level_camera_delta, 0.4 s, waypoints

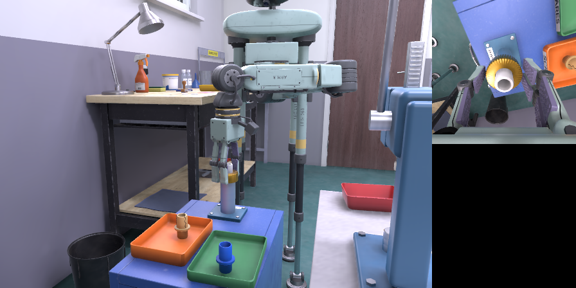R 29 247 825, 0 100 0, -58 0 -81, 60. Camera 363, 0 20 98, 100 1 0

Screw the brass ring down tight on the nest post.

R500500500500429501500
